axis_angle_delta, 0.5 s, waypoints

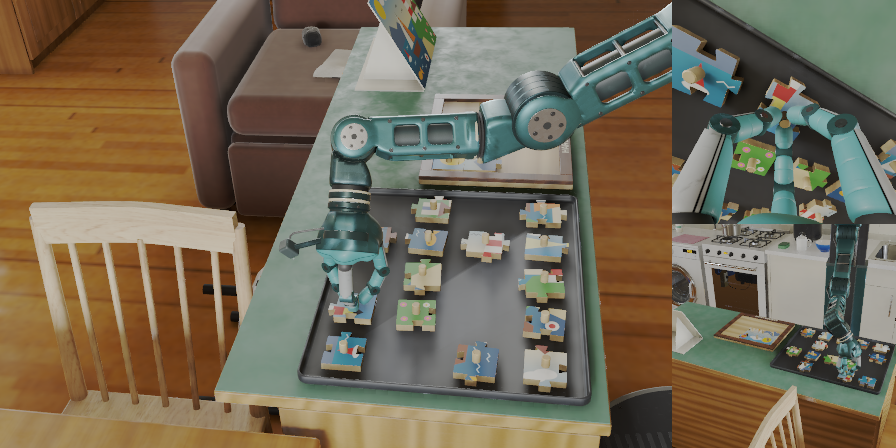R 657 84 36, 0 0 -100, -20 -98 0, 8, tips 0 -12 152, 11 6 152, -11 6 152. Base. Camera 618 1096 879, 5 -82 -57, -100 0 -7

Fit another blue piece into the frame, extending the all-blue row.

position: -0.1 -4.6 4.6; rotation: -0.06 -0.71 0.70 19.1; gripper: 0.0; thumb: 0.0 0.7 -0.3; index: -0.8 -0.5 -0.5; middle: 0.8 -0.4 -0.5
base: 0.0 0.0 0.0
